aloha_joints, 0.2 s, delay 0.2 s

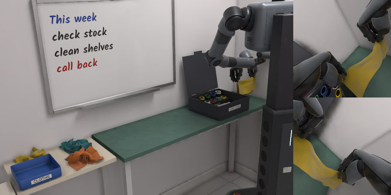R joints 18 26 -28 85 29 -51 -4, 623 -183 179, 6 -6 -100, 86 51 2, 0, tips 16 37 123, 24 52 125, 6 50 126, -13 48 121. L joints 34 17 -69 83 -1 -76 91, 546 -28 179, 3 -2 -100, -97 -23 -2, 0, tips 16 -41 121, 23 -47 124, 6 -45 123, -13 -48 121. Torso joints 860. Base. Camera -1426 887 740, 95 -12 -30, -14 -99 -5
[0.598, 0.288, -1.212, 1.449, -0.020, -1.334, 1.595, 0.00, 0.016, -0.041, 0.121, 0.023, -0.047, 0.124, 0.006, -0.045, 0.123, -0.013, -0.048, 0.121, 0.322, 0.447, -0.488, 1.476, 0.498, -0.888, -0.065, 0.00, 0.016, 0.037, 0.123, 0.024, 0.052, 0.125, 0.006, 0.050, 0.126, -0.013, 0.048, 0.121, 0.860, 0.000, 0.000, 0.000]

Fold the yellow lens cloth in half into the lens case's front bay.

[0.599, 0.288, -1.212, 1.450, -0.019, -1.335, 1.595, 0.00, 0.022, -0.070, 0.106, 0.021, -0.027, 0.113, 0.006, -0.037, 0.118, -0.012, -0.049, 0.121, 0.322, 0.448, -0.488, 1.477, 0.499, -0.889, -0.065, 0.00, 0.022, 0.072, 0.105, 0.022, 0.030, 0.114, 0.006, 0.037, 0.118, -0.013, 0.048, 0.121, 0.860, 0.000, 0.000, 0.000]
